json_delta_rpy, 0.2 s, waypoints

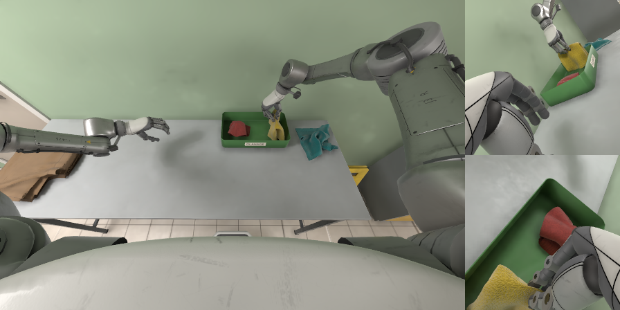R 709 -207 930, 0 -36 -93, 0 93 -36, 2, tips 16 36 135, 26 53 135, 6 55 137, -11 52 132. L 604 340 918, 23 -41 -88, -42 78 -47, 49, tips 13 -18 134, 25 -83 135, 7 -83 135, -12 -85 132. Base. Head 0 57. Camera 126 2 1494, 54 0 -84, 0 -100 0

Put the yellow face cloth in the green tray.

{"right": {"position": {"x": 0.4, "y": 17.8, "z": -8.9}, "rotation": {"roll": 3.0, "pitch": 0.4, "yaw": 0.2}, "grip": 0.00, "thumb": {"thumb_x": 3.0, "thumb_y": 24.8, "thumb_z": -9.2}, "index": {"index_x": -3.9, "index_y": -11.6, "index_z": -4.8}, "middle": {"middle_x": 0.5, "middle_y": -8.3, "middle_z": -4.9}, "ring": {"ring_x": 0.0, "ring_y": -0.2, "ring_z": -0.1}}, "left": {"position": {"x": 0.2, "y": -0.7, "z": 0.2}, "thumb": {"thumb_x": 0.1, "thumb_y": 0.1, "thumb_z": 0.0}, "index": {"index_x": 0.0, "index_y": -0.1, "index_z": 0.0}, "middle": {"middle_x": 0.0, "middle_y": -0.5, "middle_z": 0.0}, "ring": {"ring_x": 0.0, "ring_y": -0.6, "ring_z": 0.0}}, "base": {"forward": 0.0, "left": 0.3, "turn_left": 0.0}, "head": {"pan": 0.1, "tilt": 0.0}}
